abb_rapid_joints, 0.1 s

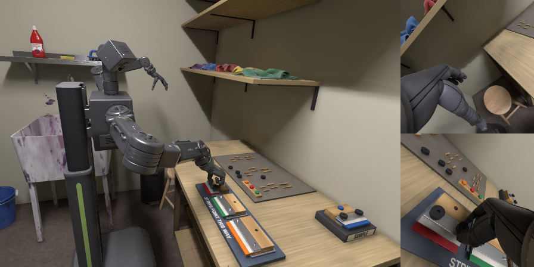R joints 100 88 -119 128 42 -54 67, 437 -358 58, 1 0 -100, 99 -17 1, 12, tips 13 21 105, 12 54 106, 6 37 59, -8 34 53, -18 33 47. L joints 38 119 -15 109 115 -69 10, 378 448 373, 0 0 -100, -100 0 0, 81, tips 13 10 103, 18 -89 104, 3 -90 105, -11 -90 102, -24 -88 86. Torso joints 666. Base. Camera 27 -1065 559, 39 87 -31, 92 -40 6
T_ROB_R: MoveAbsJ [99.7,87.8,-119.4,127.5,42.2,-54.4,67.3], vmax, fine, tool0;
T_ROB_R: g_MoveTo 11.5;
T_ROB_R: Set_thumb [12.6,21.4,104.9];
T_ROB_R: Set_index [12.5,54.0,106.1];
T_ROB_R: Set_middle [5.7,37.0,58.7];
T_ROB_R: Set_ring [-7.8,33.9,53.0];
T_ROB_R: Set_little [-18.1,33.3,47.2];
T_ROB_L: MoveAbsJ [38.4,119.0,-15.3,108.7,114.8,-69.5,9.8], vmax, fine, tool0;
T_ROB_L: g_MoveTo 80.6;
T_ROB_L: Set_thumb [12.6,10.4,103.3];
T_ROB_L: Set_index [17.7,-89.1,104.2];
T_ROB_L: Set_middle [3.4,-89.6,105.2];
T_ROB_L: Set_ring [-10.5,-90.1,102.1];
T_ROB_L: Set_little [-23.6,-87.9,85.7];
Set_torso [666.4];
Set_base [0.0,0.0,0.0];

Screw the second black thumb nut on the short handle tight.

T_ROB_R: MoveAbsJ [99.7,87.7,-119.4,127.5,42.3,-54.4,67.3], vmax, fine, tool0;
T_ROB_R: g_MoveTo 17.4;
T_ROB_R: Set_thumb [13.3,18.0,104.9];
T_ROB_R: Set_index [12.9,58.4,106.1];
T_ROB_R: Set_middle [5.7,37.0,58.8];
T_ROB_R: Set_ring [-7.8,33.9,53.2];
T_ROB_R: Set_little [-17.9,33.3,47.2];
T_ROB_L: MoveAbsJ [38.3,119.0,-15.2,108.7,114.8,-69.5,9.9], vmax, fine, tool0;
